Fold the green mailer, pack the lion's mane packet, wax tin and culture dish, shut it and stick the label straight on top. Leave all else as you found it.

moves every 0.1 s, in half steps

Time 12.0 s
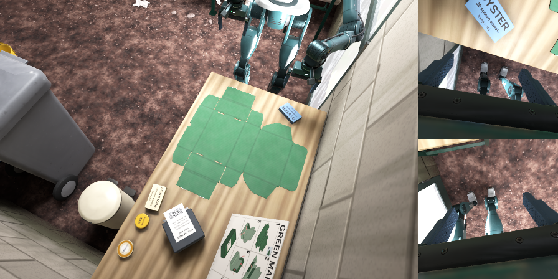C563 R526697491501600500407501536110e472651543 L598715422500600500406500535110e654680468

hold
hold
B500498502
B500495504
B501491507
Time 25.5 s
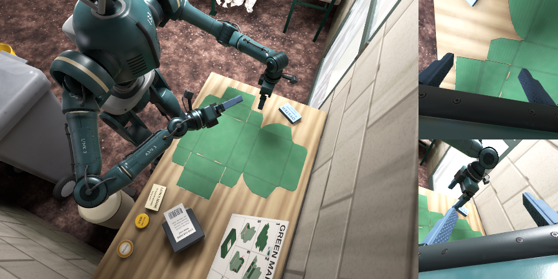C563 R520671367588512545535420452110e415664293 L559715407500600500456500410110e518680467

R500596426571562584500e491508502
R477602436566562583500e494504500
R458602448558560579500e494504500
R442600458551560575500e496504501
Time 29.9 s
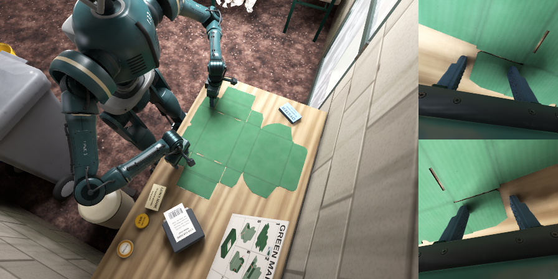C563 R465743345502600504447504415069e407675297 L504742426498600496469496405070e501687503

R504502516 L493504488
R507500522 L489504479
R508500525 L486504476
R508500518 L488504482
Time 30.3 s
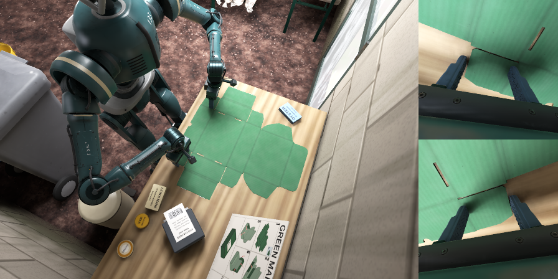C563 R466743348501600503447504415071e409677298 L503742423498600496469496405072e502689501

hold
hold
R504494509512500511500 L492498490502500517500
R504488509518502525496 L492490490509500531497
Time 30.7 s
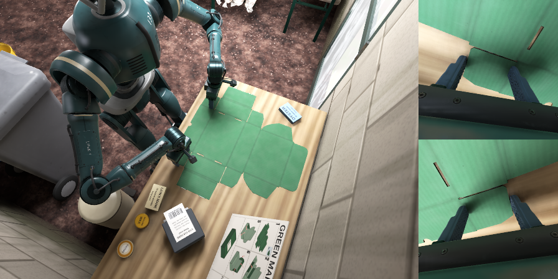C563 R466743348498600505447503415072e410677298 L502742423495600497469496405072e502689500

R506482508521502532500 L495484488511500538500
R506478510521498530500 L495480488509502537495
R503474511524488519495 L492474492500512531500
R499472512527478507500 L489472493489520526495
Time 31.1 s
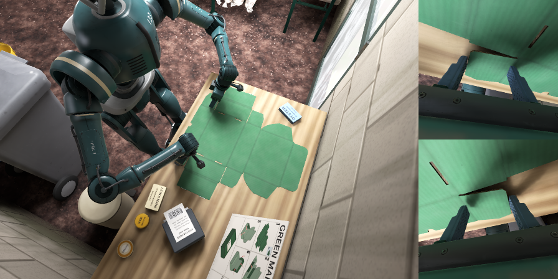C563 R466740348476596517449503414068e416676299 L502739423471596506466496406068e505688494

R498468514528476495495 L489468493479524519500
R499464512530478487500 L490464491471520515495
R504460517528488480495 L489460487465512508500
R509458523525498475500 L487458478464504503495
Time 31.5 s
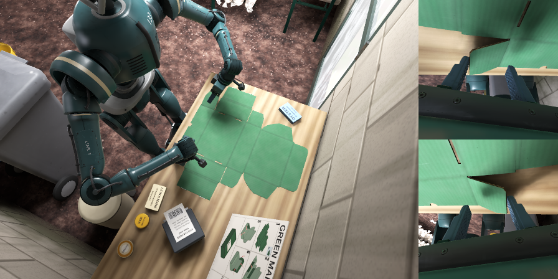C563 R466733350479592532462522410061e412674297 L501732422462592495455477414062e505686498

R515462537517506475495 L482462465470496496500
R521470547506510477500 L479472453480490491495e498502501
R525486554494512482495 L475488444490488483500
R527502556487512484500 L474502442497488479500
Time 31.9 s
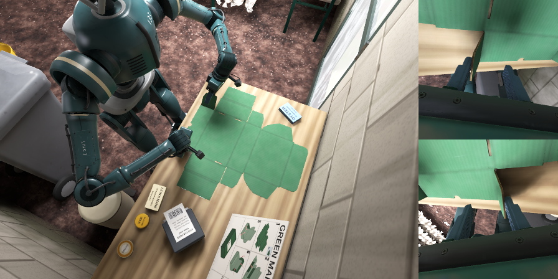C563 R470727359496593537462533413051e410674297 L496727413469593479458467416053e504687499

R525518554485510488500 L475518444500488477500
R522532551485510488500 L477532451501490480500
R518546542489508487500 L479546460498494483500
R515552531495504488500 L485554469495496488497
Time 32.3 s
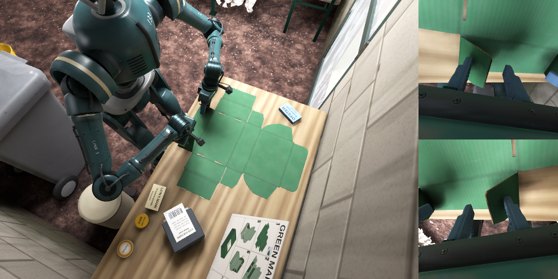C563 R475733369508596526459527413051e417681302 L492732403485596477459473413053e503693489

R508542517498502493500 L492544483496498493500
R504528507499500498497 L497528495
R500516500 L500516500
R499508498499500498495 L501510502500500498495
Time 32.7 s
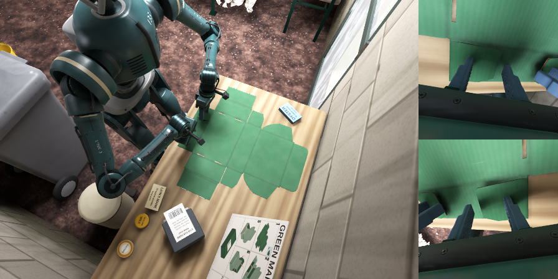C563 R476740372511596525459527413051e417685305 L490739400489596475459473413049e500696489

R498496493489500493500 L502496507501500488500
R494482490481500487500e505492497 L504484509502500476495
R491476485475502483500 L506476516504498470500
R490478481473504485495 L510476519505498470495
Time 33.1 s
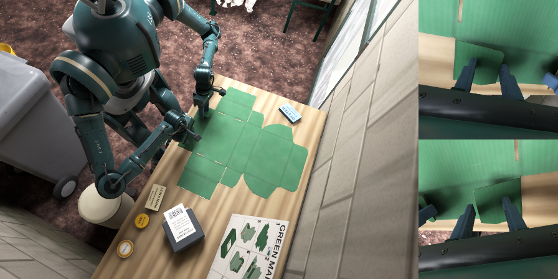C563 R475737370519597513461520410046e417684304 L491736402503597477456480412039e500695489

R488482474473504485500 L512480526505496470500
R487484470473504485495 L515484531506496468495
R484490465473506485500 L516490533506496468500
R484492465475506485495 L516492533505496470495
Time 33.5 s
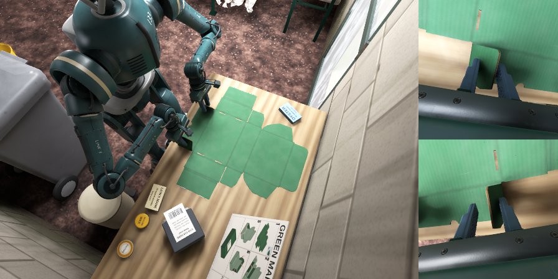C563 R472733363530595493459506409036e416684304 L494733409525595481456494411029e500695490

R488480468482504491500 L517478531505496481500
R491466471490502498495 L518466527504498493495
R497472481 L513472516502498499500
R498490493500500500495 L505490505500500500495
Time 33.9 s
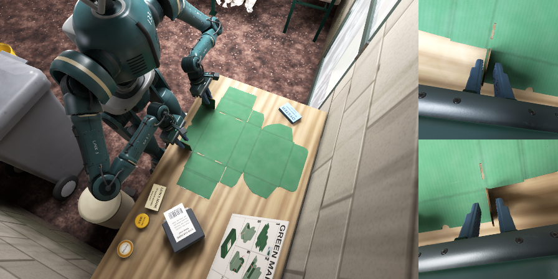C563 R470728358534593484458500409026e414681302 L498728414534593484457500410019e501693493

R500500500 L500500500500500500500
R500502500500500500495 L500502500500500500496
hold
R500500500500500500495 L500500500500500500497
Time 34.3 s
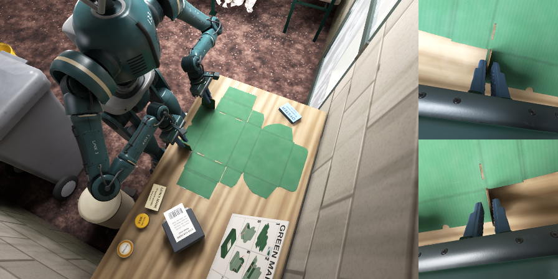C563 R470728358534593484458500409016e414681302 L498727414534593484457500410010e501693493

L500500500
R500500500500500500497 L500500500500500500497
hold
R500500500500500500497
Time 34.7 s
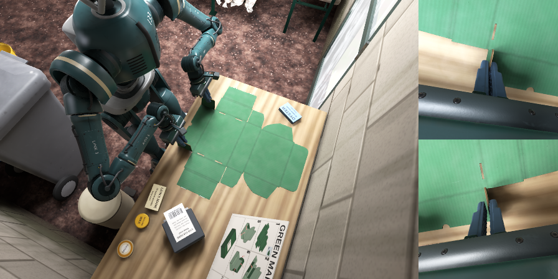C563 R470728358534593484458500409007e414681302 L498727414534593484457500410002e501693493

hold
hold
L500500500500500500505
R500500500500500502497
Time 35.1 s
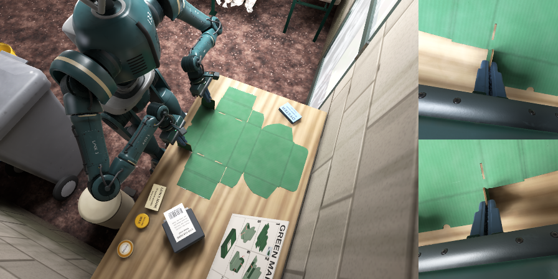C563 R470728358534593484458500409002e414681302 L497727414534593484457500410002e501693493

hold
hold
R500500500500498500505
hold
